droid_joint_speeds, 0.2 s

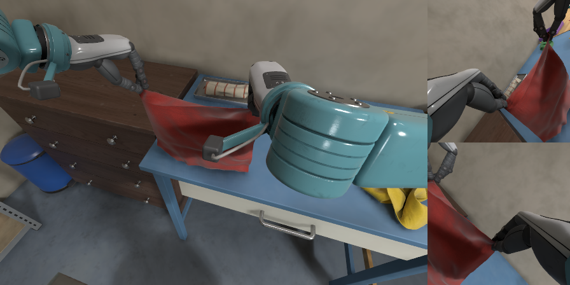R joints 95 13 -76 128 22 -104 81, 483 38 1037, 48 13 -87, 84 22 50, 0, tips 12 41 125, 20 50 126, 4 50 126. L joints 115 89 -89 134 74 -45 30, 485 279 1035, 34 -16 -93, -84 39 -38, 0, tips 15 -39 125, 20 -52 126, 4 -47 125. Torso joints 219. Base. Head 17 49. Camera 180 23 1270, 63 20 -75, 30 -96 0

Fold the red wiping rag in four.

[-0.17, 0.11, -0.20, -0.13, -0.25, 0.30, 0.01, 1.00, 0.000, 0.000, 0.000, 0.000, 0.000, 0.000, 0.000, 0.000, 0.000, -0.21, -0.11, -0.20, -0.14, -0.35, 0.29, 0.09, 1.00, 0.000, 0.000, 0.000, 0.000, 0.000, 0.000, 0.000, 0.000, 0.000, 0.004, 0.000, 0.000, 0.00, 0.00, 0.00]
